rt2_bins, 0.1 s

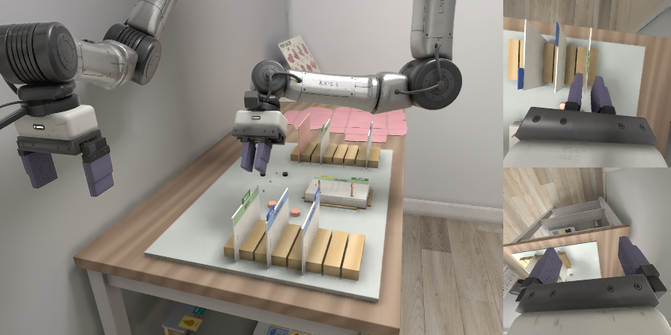R 580 -222 1005, 0 0 -100, 0 -100 0, 94. L 308 -49 930, 61 0 -79, -6 -100 -5, 18. Base. Camera 949 199 1224, -85 -34 -40, -34 94 -6

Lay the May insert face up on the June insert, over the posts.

0 128 128 128 128 128 128 0 128 128 128 126 130 132 207 128 128 128
